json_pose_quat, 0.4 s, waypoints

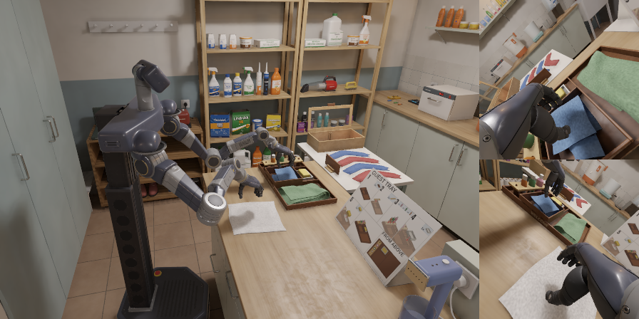R 475 14 94, -6 13 -99, 91 41 0, 68, tips 15 5 124, 21 88 125, 4 88 125, -13 89 121, -28 91 109. L 701 291 106, 13 1 -99, -99 -4 -13, 47, tips 15 -16 124, 21 -78 125, 4 -78 125, -12 -79 122, -27 -81 109. Base. Camera 376 -1276 927, 4 89 -45, 100 -4 1
{"right": {"position": [0.475, 0.014, 0.094], "rotation": [0.059, -0.540, -0.839, -0.038], "gripper": 0.068, "thumb": [0.015, 0.005, 0.124], "index": [0.021, 0.088, 0.125], "middle": [0.004, 0.088, 0.125], "ring": [-0.013, 0.089, 0.121], "little": [-0.028, 0.091, 0.109]}, "left": {"position": [0.701, 0.291, 0.106], "rotation": [0.048, -0.721, 0.690, -0.043], "gripper": 0.047, "thumb": [0.015, -0.016, 0.124], "index": [0.021, -0.078, 0.125], "middle": [0.004, -0.078, 0.125], "ring": [-0.012, -0.079, 0.122], "little": [-0.027, -0.081, 0.109]}, "base": [0.000, 0.000, 0.000]}

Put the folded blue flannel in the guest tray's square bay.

{"right": {"position": [0.475, 0.014, 0.093]}, "left": {"position": [0.680, 0.313, 0.059], "rotation": [0.039, -0.731, 0.681, -0.033], "gripper": 0.059, "thumb": [0.015, -0.010, 0.124], "index": [0.021, -0.084, 0.125], "middle": [0.004, -0.085, 0.125], "ring": [-0.012, -0.085, 0.122], "little": [-0.027, -0.086, 0.109]}}
